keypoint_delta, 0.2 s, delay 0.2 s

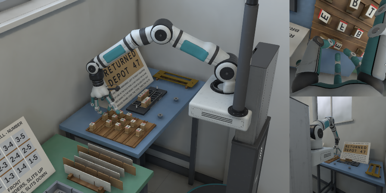R -228 1153 1785, 15 98 -12, -88 8 -47, 34, tips 0 -25 147, 113 -36 129, 15 20 146, -14 20 146, -113 -37 129. Base. Camera 1220, 0 51 86, 100 1 0

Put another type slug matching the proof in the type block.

R501516500496500500504499503t500500499i500500500m501500500r500500500l500500500 B500500500
